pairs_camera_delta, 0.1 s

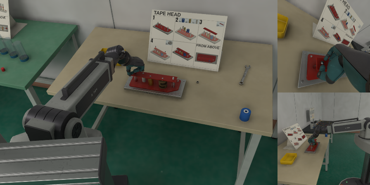R -17 -105 1472, 7 70 71, 77 -49 41, 5, tips 18 30 104, 18 65 105, 6 36 87, -8 31 78, -18 32 70. Base. Camera 1058, -10 -70 -71

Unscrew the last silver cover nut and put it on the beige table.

position x=-2 y=-1 z=+0 rotation rx=+2.4 ry=+20.3 rz=+19.2 grip=-1 thumb thumb_x=+0 thumb_y=+0 thumb_z=+0 index index_x=+0 index_y=+0 index_z=+0 middle middle_x=+0 middle_y=+0 middle_z=+0 ring ring_x=-1 ring_y=+0 ring_z=+0 little little_x=+0 little_y=+0 little_z=+1
